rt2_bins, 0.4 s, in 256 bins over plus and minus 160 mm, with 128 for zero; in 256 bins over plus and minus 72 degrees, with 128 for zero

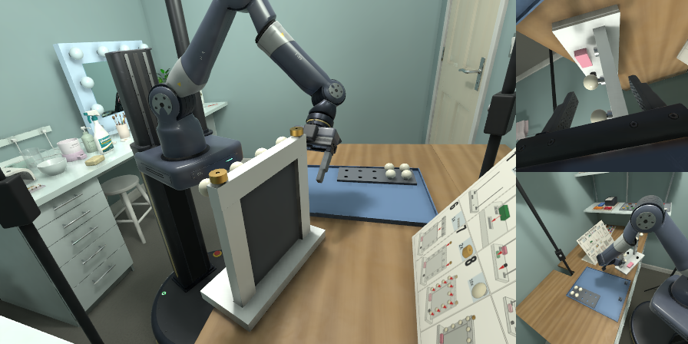R 496 60 162, 11 -73 -68, 99 15 -1, 79. Base. Camera 843 -413 454, -66 62 -43, 72 68 -12

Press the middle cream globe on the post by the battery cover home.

0 130 113 116 123 126 122 71 128 128 128
